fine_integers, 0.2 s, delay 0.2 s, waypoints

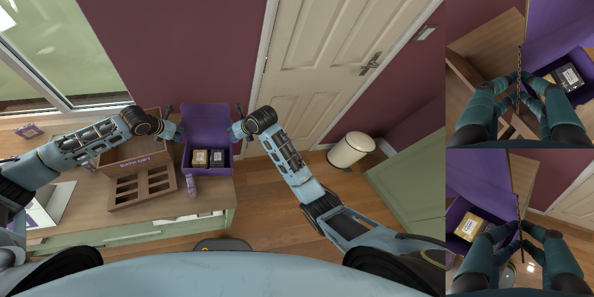R 554 -52 993, 50 27 -82, 47 -88 0, 0, tips 18 -7 131, 19 6 131, -19 9 130, -19 -5 129. L 551 190 993, 51 -27 -82, -47 -88 0, 0, tips 19 6 131, 19 -7 131, -19 -8 130, -19 5 130. Base. Head 0 54. Camera 127 1 1478, 58 0 -82, 0 -100 0
55412,-5166,99320,-27795,-6961,-8731,0,1840,-702,13061,1857,617,13131,-1857,893,13000,-1857,-458,12940,55130,19039,99344,27807,-7028,8758,0,1905,611,13090,1857,-701,13123,-1857,-805,13029,-1857,541,12987,0,0,0,14,9508

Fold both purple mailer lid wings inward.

54753,-3812,99279,-29328,-2137,-9654,28,1856,724,12328,1857,-1735,11759,-1857,-1039,11945,-1857,1288,11928,54559,17660,99277,29431,-2027,9572,0,1904,-963,12273,1857,1611,11762,-1857,1172,11920,-1857,-1170,12078,41,-22,4,-85,9479
